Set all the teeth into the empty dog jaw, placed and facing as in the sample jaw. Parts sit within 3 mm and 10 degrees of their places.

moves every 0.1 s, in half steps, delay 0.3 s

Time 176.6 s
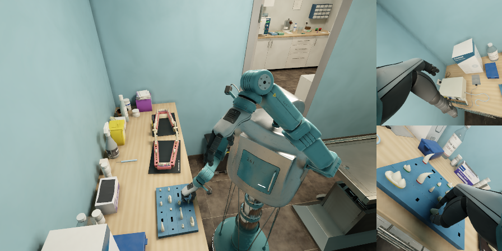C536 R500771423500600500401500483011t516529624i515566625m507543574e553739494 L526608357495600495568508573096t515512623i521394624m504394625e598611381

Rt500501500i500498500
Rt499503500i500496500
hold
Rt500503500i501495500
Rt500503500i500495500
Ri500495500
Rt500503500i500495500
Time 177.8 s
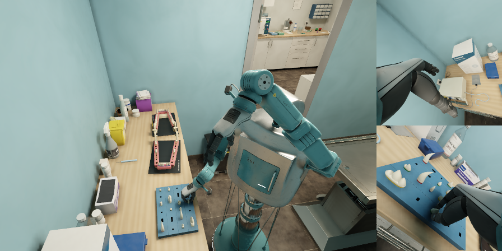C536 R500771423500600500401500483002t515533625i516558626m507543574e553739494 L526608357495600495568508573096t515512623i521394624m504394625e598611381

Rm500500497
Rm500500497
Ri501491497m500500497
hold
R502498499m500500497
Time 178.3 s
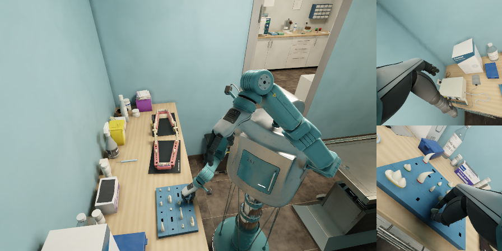C536 R500771423500600500401500483001t515534624i516557626m507543571e553739494 L526608357495600495568508573096t515512623i521394624m504394625e598611381

R500490500
R500468500
R496444505m500501498
R480430530500502500500e473496508
R462428562500506500500e465490527
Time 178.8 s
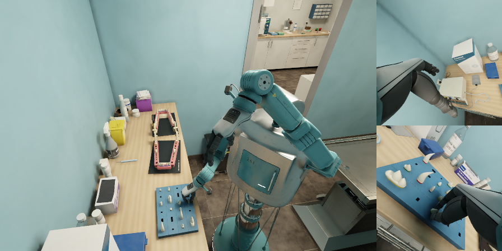C536 R500770423500600500401500483001t515534625i516557626m507544566e552739493 L526608357495600495568507573096t515512623i521394624m504394625e598611381

R449438588500508500500
R445454603500508500500
R447468612501510502500
R450476615501510502500
R452484618500510500500
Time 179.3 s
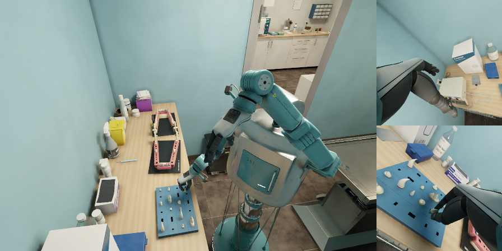C536 R492753438500600499401500487002t515534625i516557626m507545565e546736502 L526608357495600495568508573096t515512623i521394624m504394625e598611382

R457488621500510500500
R464494624503510500500
R468498626503510500500
R472502628501512502500
R478508628500512500500e547468545
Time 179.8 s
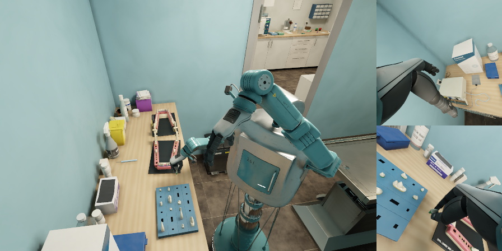C536 R480748469500600499400500496002t515534625i516557626m507545565e551729520 L526608357495600495568507573096t515512623i521394624m504394625e598611382

R484516626500510500500e548470539
R490522621501510502500e545474529
R495528605501510502500
R498530580
R500530546501504502500
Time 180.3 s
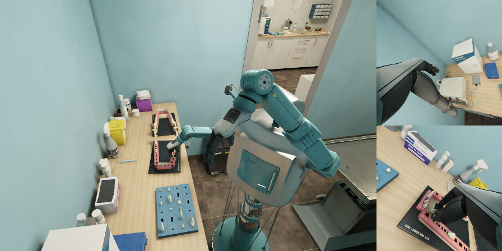C536 R474750503500600499400501505002t515534625i516557626m507545565e563721531 L526608356495600495568507573096t515512623i521394624m504394625e598611381

R499524521
R501514507
hold
hold
hold
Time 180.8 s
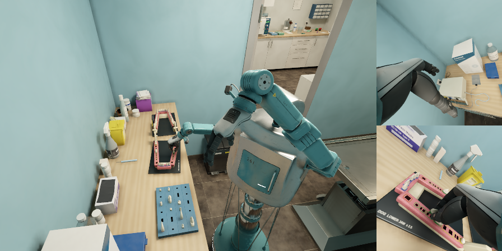C536 R473757518500600500400500509002t515534625i516557626m507545565e568720532 L526608357495600495568507573096t515512623i521394624m504394625e598611381

R499500498500502497500
R494500499501502492500
R494502499501502492500
R497504500
R500506500
R500508500
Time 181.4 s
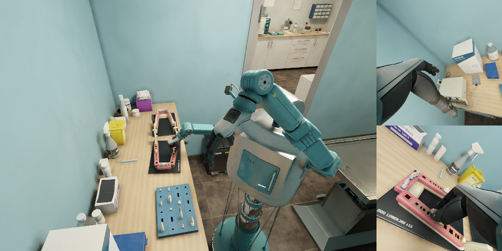C536 R473757518503600500401503510002t515534625i516557626m507545565e565720532 L526608357495600495568508573096t515512623i521394624m504394625e598611381

R500510500
R500512500
R500512500
R500512500
R500512500
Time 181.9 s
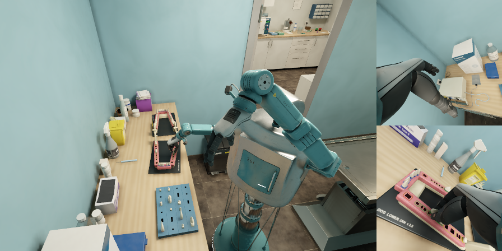C536 R473759518504600500401504511002t515534625i516557626m507545565e565720532 L526608357495600495568508573096t515512623i521394624m504394625e598611381

R500512500
R500508500
hold
Rt502509498i501493498
hold
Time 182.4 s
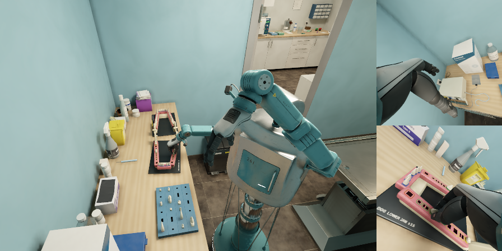C536 R473763518504600500401504511002t515534625i516557626m507545565e566721531 L526608357495600495568508573096t515512623i521394624m504394625e598611381

Rt502508498
Rt501504499i501496499
R500498500t499499500i500499500
Rt500498500i500501500
Rt500498500
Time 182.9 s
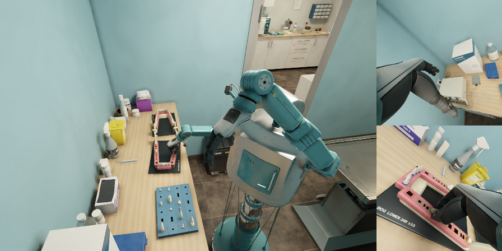C536 R473763518504600500401504511002t516534625i516557626m507545565e566721531 L526608357495600495568508573096t515512623i521394624m504394625e598611381

R498492501t500498499i500502499
R499482498t500497500i500503500
R502472483t500494500i499508500m500500502
R505464458500498500500t500497500i499506500m500501504
R509464423500494500500i499504499m500501505
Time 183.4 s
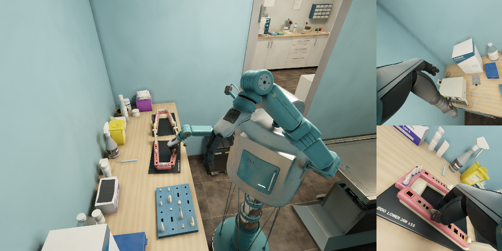C536 R473761518504600500401504511005t515531625i516559626m507545565e565721531 L526608357495600495568508573096t515512623i521394624m504394625e598611381

R511472393500490500500m500499507
R510482376498490501500m500498505
R504488371498490501500m499499504
R498492370498490501500
R494496371500488500500
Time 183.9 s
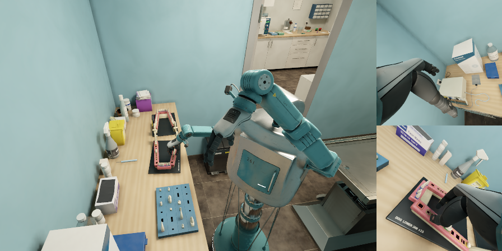C536 R475753499503600501400503506012t515528625i515565625m507544571e560724527 L526608357495600495568508573096t515512623i521394624m504394625e598611381

R488500370500488500500m500500501
R484502371498490501500
R477504372498490501500
R472506372498488501500
R466508374498488501500
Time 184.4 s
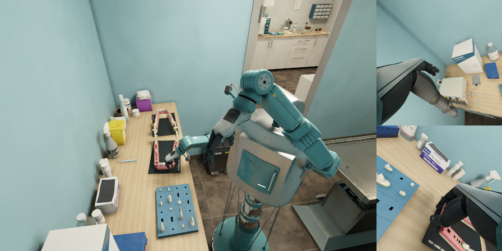C536 R473752465502600501400502496012t515528625i515566625m506544574e542731512 L526608357495600495568508573096t515512623i521394624m504394625e598611381

R463512377498490501500
R463514390497490502500
R466516410497492502500
R475518438498494501500
R486518465
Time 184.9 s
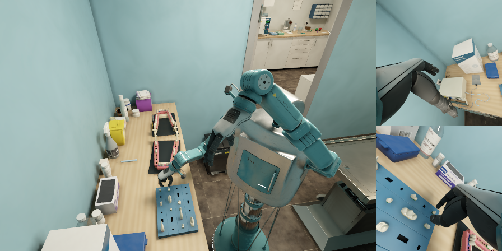C536 R466754435501600501401501488012t515528625i515565625m506543574e529733492 L526608357495600495568508573096t515512623i521394624m504394625e598611381

R495514484
hold
hold
R498504501t500501500
R498520501
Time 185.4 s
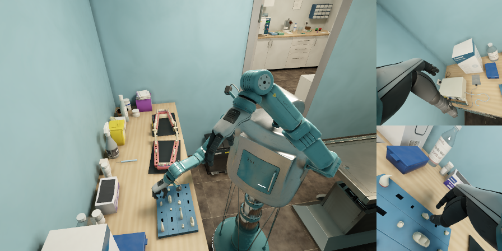C536 R460758419500600500401500483012t515528625i515565625m506543574e525732480 L526608357495600495568508573096t515512623i521394624m504394625e598611381

R501536502498498501500
R503548500
R501552502e510506510
R500542500e505502506
R500528500
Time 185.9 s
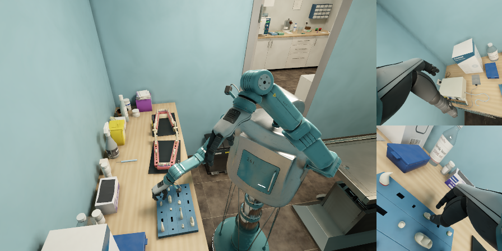C536 R460763419500600500402500483011t515529625i515565625m506543574e527733482 L526608357495600495568507573096t515512623i521394624m504394625e598611381

R500514500
R500508500
hold
hold
Rt500503500i500498500
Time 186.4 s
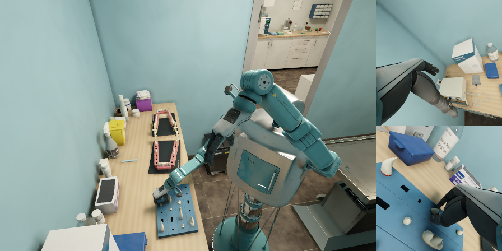C536 R460771419500600500402500483011t515529625i515565625m506543574e528734482 L526608357495600495568507573096t515512623i521394624m504394625e598611381

Rt499505500i500496500
Ri500496500
Rt500505500i501495500
Rt500505500i500495500
Rt500506500i500495500
Rt500502500i500498500
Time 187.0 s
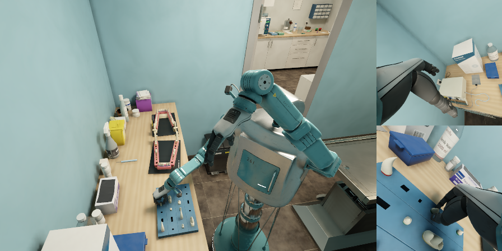C536 R460771419500600499402500483005t515533625i515562625m506543574e528734482 L526608357495600495568508573096t515512623i521394624m504394625e598611381

Rt501505498i501496498m500500499
Rt501507497i501493497m500500497
Ri501494498
Rt500509498i501493499m500500497
Rt500508498m500500497
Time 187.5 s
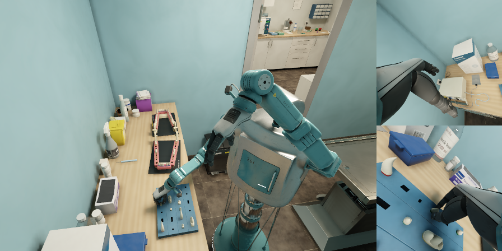C536 R460771419500600499402500483001t515535625i516559625m506544573e528734482 L526608357495600495568508573096t515512623i521394624m504394625e598611381

Ri501493498m500500497
Rm500500497
R500498500
R500488500t501508498m500500497
R500466503
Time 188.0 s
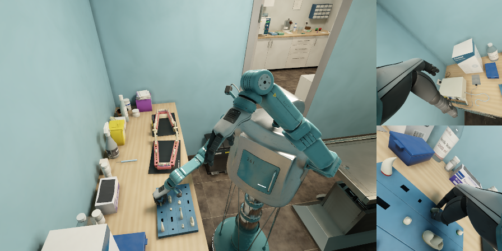C536 R460771419500600499402500483001t515535625i516559626m506544569e528734482 L526608357495600495568508573096t515512623i521394624m504394625e598611381

R497444510
R492432539m500501498
R485430575
R480438601
R478448616502502499500
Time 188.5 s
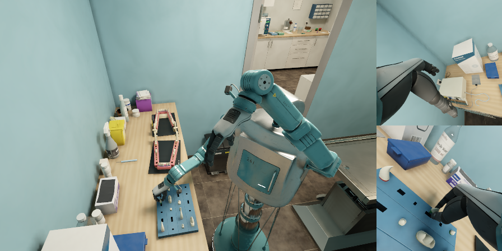C536 R459761423499600499402499483001t515536625i516559626m506544566e526732485 L526608356495600495568507573096t515512623i521394624m504394625e598611381

R476460622
R475468625
R474474626
R474478626
R475484628500502500500
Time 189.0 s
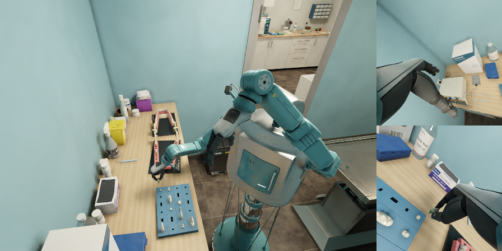C536 R453748453500600500401500483001t515536625i516559626m506545565e526727505 L526608357495600495568507573096t515512623i521394624m504394625e598611381

R475490628
R475498628
R475506628
R475518628
R475530621503502500500
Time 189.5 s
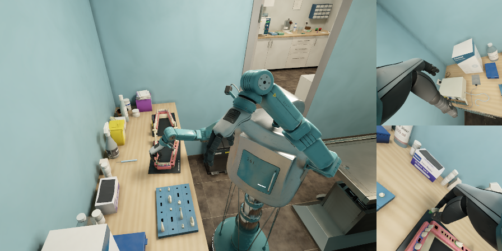C536 R447744484500600499401500484001t515536625i516559626m506545565e530722519 L526608357495600495568507573096t515512623i521394624m504394625e598611381

R481542596
R487550565
R494544535
R498532514
hold
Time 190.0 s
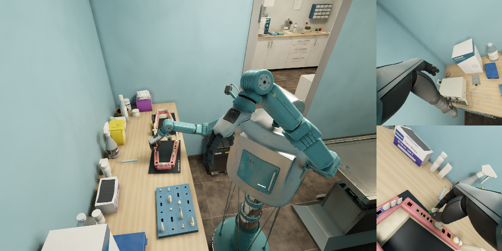C536 R441753515500600500401500485001t515536625i516559626m506545565e535718527 L526608357495600495568508573096t515512623i521394624m504394625e598611381

hold
hold
R500502497
R500504497499502498500
R499504498
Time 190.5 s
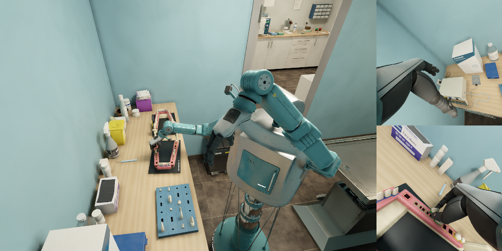C536 R441757517500600500401500485001t515536625i516559626m506545565e535719527 L526608357495600495568508573096t515512623i521394624m504394625e598611381

R499508498
R500510500
R500512500
R500512500
R500512500
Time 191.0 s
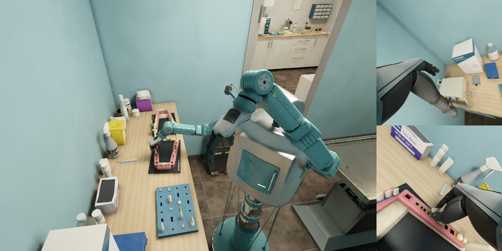C536 R441759516501600500401501486001t515536625i516559626m506545565e535719526 L526608357495600495568508573096t515512623i521394624m504394625e598611381

R500512500
R500512500
R500512500
R500508500
hold
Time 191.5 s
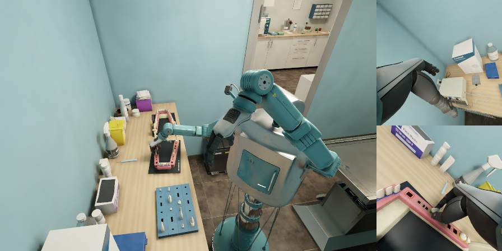C536 R441762516501600500401501486001t515536625i516559626m506545565e535720525 L526608357495600495568508573096t515512623i521394624m504394625e598611381

hold
R500500500t501505498i501495498
Rt500502500i500498500
R500498500t500499500i500501500
R500496500t500499500i500501500
R500488500t500498500i500502500
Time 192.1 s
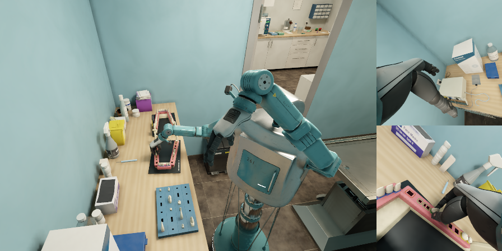C536 R441763516501600500401501486002t515535625i516559625m506545565e535720525 L526608357495600495568508573096t515512623i521394624m504394625e598611381

R502478496t500498500i499503500
R514466479t500494500i499506500m500500502
R529460455t501498500i500501500m500501503
R545466425t501497500i500502500m500499506
R555476402500498500500m500500504
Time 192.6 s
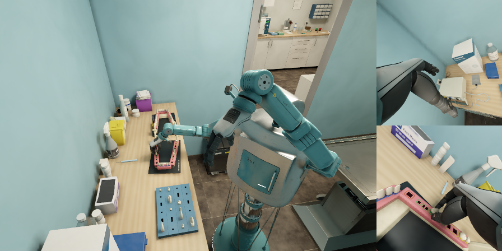C536 R441761516500600500401500486005t515533625i516561626m506545565e535720526 L526608357495600495568508573096t515512623i521394624m504394625e598611381

R558484389
R558488385m500500502
R554492383m500500502
R550496381
R545498379m500500502
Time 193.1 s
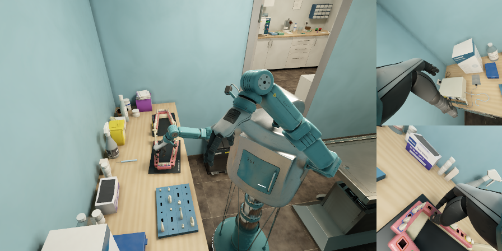C536 R454752493500600500401500485011t515529625i515565626m506545570e543726521 L526608357495600495568507573096t515512623i521394624m504394625e598611381

R543500379500498500500
R539502377
R533504376m500499501
R527506375
R525510375499498498500m500499501
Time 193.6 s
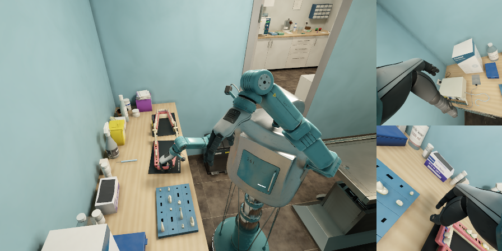C536 R467751460499600501401500484011t515529625i515565626m507544573e540733507 L526608357495600495568508573096t515512623i521394624m504394625e598611381

R521512373
R517514375498498501500
R514516393
R509518417
R504518446
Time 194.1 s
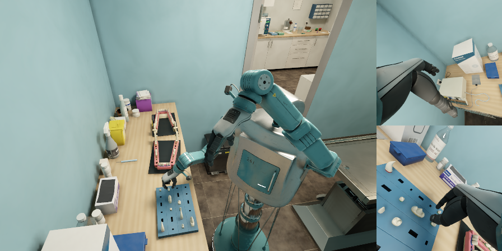C536 R474754427500600500401500484010t515529625i515565626m507543574e536737483 L526608357495600495568508573096t515512623i521394624m504394625e598611381

R501516472
R500510490
R502504499
hold
hold
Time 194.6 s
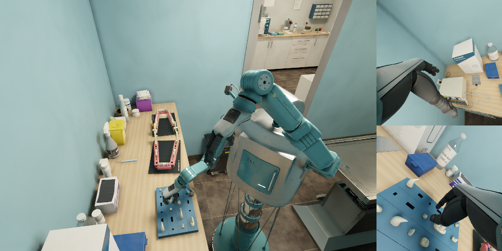C536 R475758411499600500401499483010t515529625i515565626m507543574e535736473 L526608357495600495568508573096t515512623i521394624m504394625e598611381

R498520501
R497538500502500499500e495500516
R500550500e496500518
R498550501
R500540500
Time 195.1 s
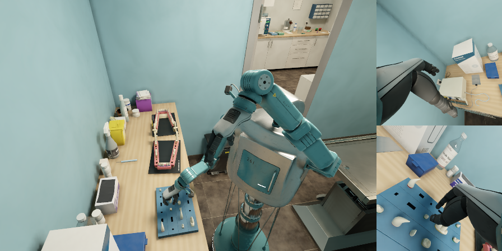C536 R475761410500600500401500483010t515529625i515565626m507543574e536737475 L526608357495600495568507573096t515512623i521394624m504394625e598611381

R500526500
R500516500
R500508500
R500502500
Rt500505500i500496500
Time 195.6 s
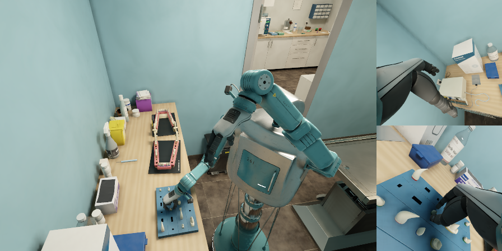C536 R475771410500600501401500483010t515529625i515565626m507543574e537737477 L526608357495600495568508573096t515512623i521394624m504394625e598611381

Rt500507500i501494500
Ri501493500
Rt500507499i501493499
Rt500507499i501493499
Rt500504499i500496499
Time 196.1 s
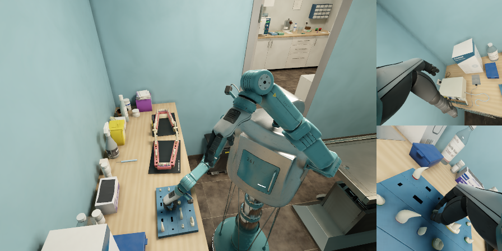C536 R475771410500600500401500483004t515533625i516561626m507543574e537737477 L526608357495600495568508573096t515512623i521394624m504394625e598611381

Rt500506498i500494498m500500497
hold
Rm500500497
Rm500500497
hold
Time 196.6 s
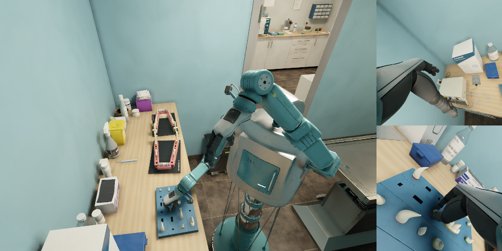C536 R475771410500600500401500483000t515535625i516558626m507543572e537737477 L526608357495600495568508573096t515512623i521394624m504394625e598611381

hold
R500498500m500500498
R501490502
R500468500
R499446508t501505499i501495499
R498432537499502498500
R498428570499506498500
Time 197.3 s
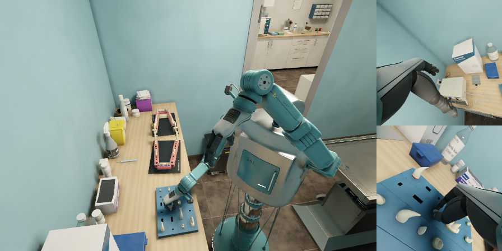C536 R475771411500600500401500483001t515535625i516558626m507544568e537737477 L526608357495600495568508573096t515512623i521394624m504394625e598611381

R496436599500508500500
R497448614500510500500
R497460621502510499500
R496468622502510499500
R495474625502510499500e520486585
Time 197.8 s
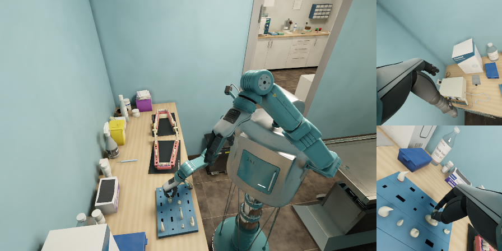C536 R475754424500600499401500487001t515535625i516558626m507544568e535736484 L526608357495600495568507573096t515512623i521394624m504394625e598611381

R497480626500510500500t500505498e529482586
R497484626500510500500e540482578
R497490626502510499500
R495498625503510500500
R495506625501512502500
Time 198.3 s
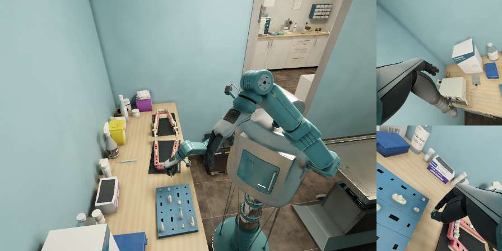C536 R474746457500600499400500495001t515535625i516558626m507544568e541734506 L526608356495600495568507573096t515512623i521394624m504394625e598611381

R495518625500512500500
R496530619502510499500
R497542594502508499500
R497550565501506502500
R498544534
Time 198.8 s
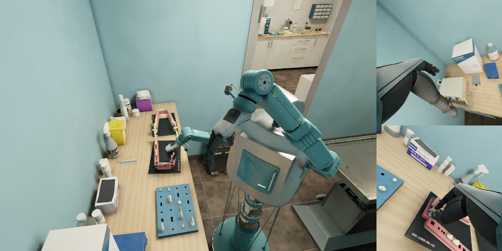C536 R473747493501600499400501506001t515535624i516558626m507544568e558728522 L526608357495600495568507573096t515512623i521394624m504394625e598611381

R500530513
R501516502
hold
Rt501504499
hold
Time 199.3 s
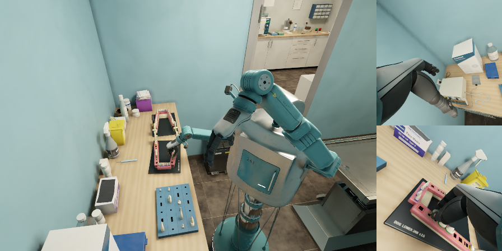C536 R472757505500600499400500509001t515535624i516558626m507544568e564728523 L526608357495600495568507573096t515512623i521394624m504394625e598611381

hold
R499500498500502503500
R496500498501502507500
R496502498
R499504498
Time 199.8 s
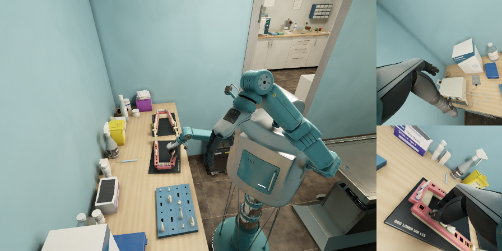C536 R472758505500600500400500509001t516535624i516558626m507544568e564728522 L526608357495600495568508573096t515512623i521394624m504394625e598611381

R500508500
R500510500
R500512500
R500512500
R500512500
